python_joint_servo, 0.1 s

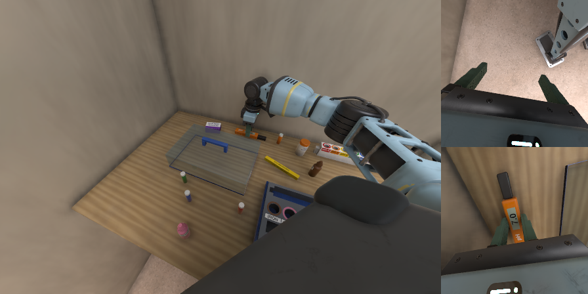R joints 106 49 -77 68 81 -89 -20, 608 -413 823, 0 0 -100, -62 79 0, 27. L joints -16 8 -5 66 -55 0 -157, 1 290 350, 33 -2 -94, -63 -75 -21, 110. Torso joints 366. Base. Camera 200 -39 1269, 62 -33 -71, -48 -88 0
right.servo_j([1.848, 0.847, -1.347, 1.184, 1.406, -1.547, -0.344])
right.gripper.move(0.027)
left.servo_j([-0.274, 0.143, -0.092, 1.148, -0.961, -0.003, -2.735])
left.gripper.move(0.110)
torso.move(0.366)
base.move(0.000, 0.000, 0.000)

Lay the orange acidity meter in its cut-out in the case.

right.servo_j([1.870, 0.852, -1.337, 1.196, 1.411, -1.577, -0.339])
right.gripper.move(0.022)
left.servo_j([-0.274, 0.142, -0.090, 1.147, -0.962, -0.001, -2.736])
